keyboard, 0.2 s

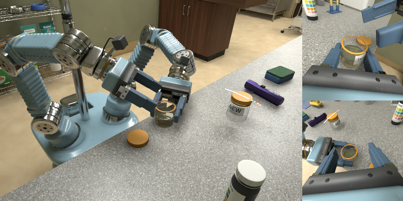R 14 304 465, 87 47 -15, -17 0 -99, 78. L 48 370 476, -33 26 -91, -94 0 34, 57. Camera 1312, 2 57 82, 100 -3 0

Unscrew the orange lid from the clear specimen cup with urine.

R> d21 f10 w5 e1 L> x10
